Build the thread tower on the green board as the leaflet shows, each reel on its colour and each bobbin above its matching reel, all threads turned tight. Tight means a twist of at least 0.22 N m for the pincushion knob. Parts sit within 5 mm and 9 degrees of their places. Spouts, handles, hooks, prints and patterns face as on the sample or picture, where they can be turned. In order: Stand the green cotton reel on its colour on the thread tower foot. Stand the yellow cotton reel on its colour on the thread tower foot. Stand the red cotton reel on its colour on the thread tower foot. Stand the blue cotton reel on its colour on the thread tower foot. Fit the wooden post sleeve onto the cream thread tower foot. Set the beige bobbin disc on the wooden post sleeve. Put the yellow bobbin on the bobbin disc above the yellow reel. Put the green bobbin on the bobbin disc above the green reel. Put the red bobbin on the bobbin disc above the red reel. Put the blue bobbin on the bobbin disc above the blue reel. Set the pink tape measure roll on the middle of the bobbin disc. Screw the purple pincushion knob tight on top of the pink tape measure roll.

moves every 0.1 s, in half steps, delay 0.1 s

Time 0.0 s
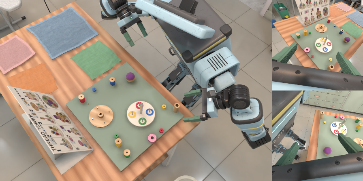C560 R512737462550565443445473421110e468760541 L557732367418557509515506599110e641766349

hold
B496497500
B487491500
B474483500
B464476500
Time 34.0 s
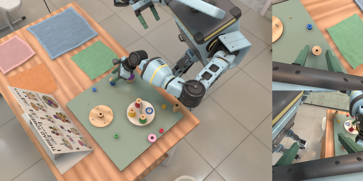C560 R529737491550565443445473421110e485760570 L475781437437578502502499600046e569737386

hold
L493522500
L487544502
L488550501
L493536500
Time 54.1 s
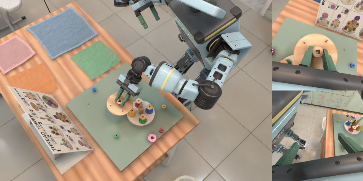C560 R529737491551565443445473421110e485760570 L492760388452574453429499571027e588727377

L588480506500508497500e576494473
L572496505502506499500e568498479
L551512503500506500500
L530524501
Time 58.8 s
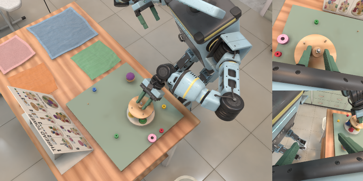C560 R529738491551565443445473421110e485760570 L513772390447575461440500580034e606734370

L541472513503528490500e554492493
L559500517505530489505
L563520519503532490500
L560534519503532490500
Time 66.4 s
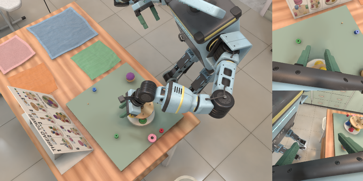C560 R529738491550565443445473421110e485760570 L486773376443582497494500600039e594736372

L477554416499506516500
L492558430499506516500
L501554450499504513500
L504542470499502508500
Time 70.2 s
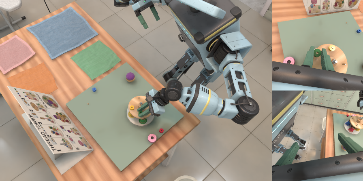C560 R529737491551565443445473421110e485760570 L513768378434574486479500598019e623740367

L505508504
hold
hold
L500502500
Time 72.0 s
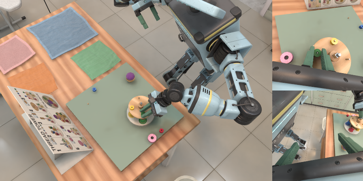C560 R529737491550565443445473421110e485760570 L514775379434574486479499598019e625741367

hold
hold
L500500500500500500510
L500500500500500500507
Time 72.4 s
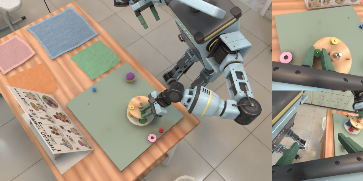C560 R529738491550565443445473421110e485760570 L514775379434574486479499598024e624741367

hold
hold
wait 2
L511490502499496498500
L524478503499494498500
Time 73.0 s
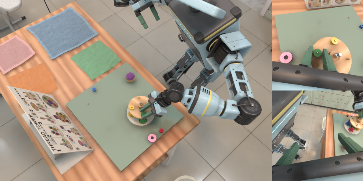C560 R529738491550565443445473421110e485760570 L514775379434574486479499598026e625741367

L542468500500492497500
L557472494502490496512
L569494480502488496500
L573524468502486496500
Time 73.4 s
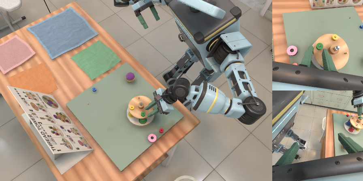C560 R529737491551565443445473421110e485760570 L524769378437575482472500596038e634741368

L561550459501484494500
L547564459503486493500
L533566464503488493500
L524558471502490496500
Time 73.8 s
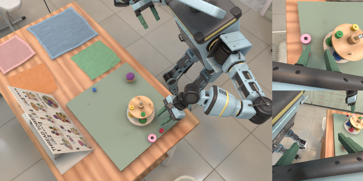C560 R529738491550565443445473421110e485760570 L537780370442578477462499593038e645746370

L514544482500492497500
L507528490
L502512496500498500500
L502504499
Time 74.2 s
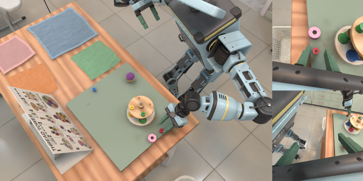C560 R529737491550565443445473421110e485760570 L539788367445579475458500591038e646747371

hold
hold
L493514497
L487528495
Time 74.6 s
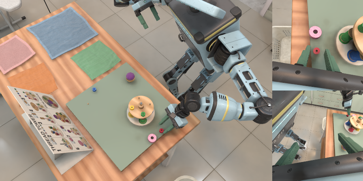C560 R529737491550565443445473421110e485760570 L539790366445579474457500590038e646747371

L488530494
L493526497
L497516500
L500508500
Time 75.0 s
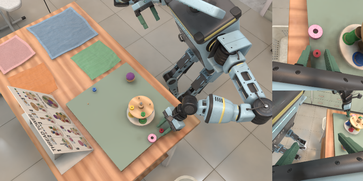C560 R529737491550565443445473421110e485760570 L537795365445579474458500591038e644748370

hold
hold
L500500500500500500473
hold
hold
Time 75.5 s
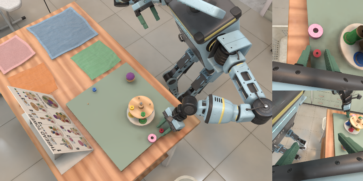C560 R529737491550565443445473421110e485760570 L537796365445579474457500591030e644748370

hold
hold
hold
L501484502
L501466504500502500500
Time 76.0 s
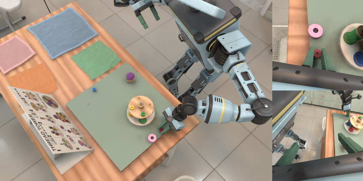C560 R529738491550565443445473421110e485760570 L537795365445579475458500591019e644747370

L499448516500504500500
L495438528500504500500
L488430543499506498500
Re500500500 L481430556499506498500e467476492
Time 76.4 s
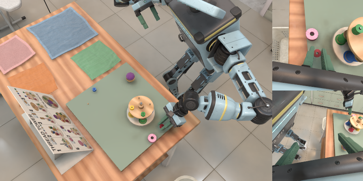C560 R529737491550565443445473421110e485760570 L537783370444579476460500592019e642745370

L473438566500506500500
L467442570500506500500
L457454570500508500500
L445460568500508500500
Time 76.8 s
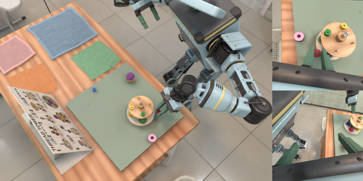C560 R529737491550565443445473421110e485760570 L531770384443579478464500593019e630739368

L435470564500506500500e414466500
L430480557501506502500e416466506
L435496546501506502500
L443510533500506500500
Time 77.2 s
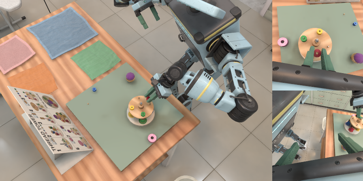C560 R529737491550565443445473421110e485760570 L516764398442579482469500595019e612733369

L461522518500504500500
L479524508
L491520501
L497514502
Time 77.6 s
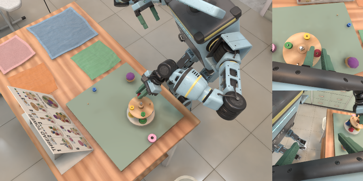C560 R529738491550565443445473421110e485760570 L509769401442580483471500596019e606734370

L498506501500502500500
hold
hold
hold
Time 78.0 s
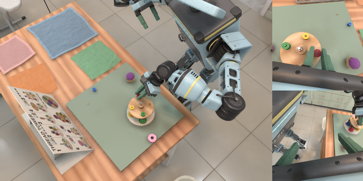C560 R529737491550565443445473421110e485760570 L509770401442579484472499596019e605734370

hold
L500504500
L501508502
L501510502
L500510500
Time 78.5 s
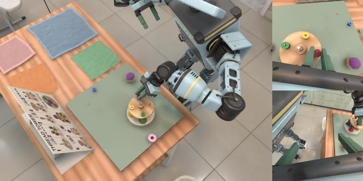C560 R529737491550565443445473421110e485760570 L509771402442579483472500596019e606735370

L500512500
L500512500
L500512500
L500512500
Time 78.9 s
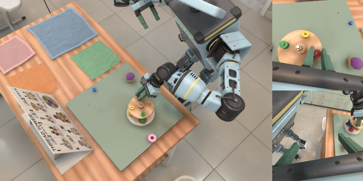C560 R529737491550565443445473421110e485760570 L509774402442580484472500596019e606736369

L500510500
hold
hold
L502500499500500500510
